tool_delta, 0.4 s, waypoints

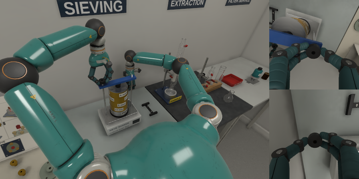R -15 621 804, -1 100 0, 49 1 -87, 23, tips 0 -20 145, 12 20 146, -12 20 146. L -140 398 554, 0 100 0, -75 0 -66, 23, tips 0 20 145, 12 -19 146, -12 -20 146. Base. Camera 729, 2 63 78, 100 -4 0

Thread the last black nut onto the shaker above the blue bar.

R491521448499500428486t500513495i500489497m500489497 L501500500500500500485t500488496i500512496m500509497 B500500500
